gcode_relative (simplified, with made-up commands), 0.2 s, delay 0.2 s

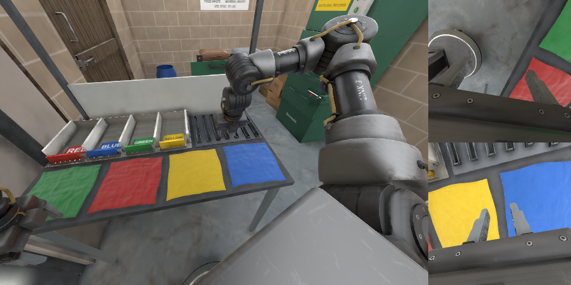R 499 -343 166, 28 -10 -96, -34 -94 0, 37. L 448 278 121, 3 2 -100, 98 -21 3, 98. Base. Head -32 43. Camera 121 -43 564, 62 -38 -68, -52 -85 0

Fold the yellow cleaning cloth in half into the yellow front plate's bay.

T1 G91 G1 X8.5 Y10.1 Z-7.9 A0.1 B-0.3 C-0.3 S37.3
T2 G91 G1 X-0.9 Y-30.9 Z-3.2 A1.1 B-1.4 C-7.4 S91.9
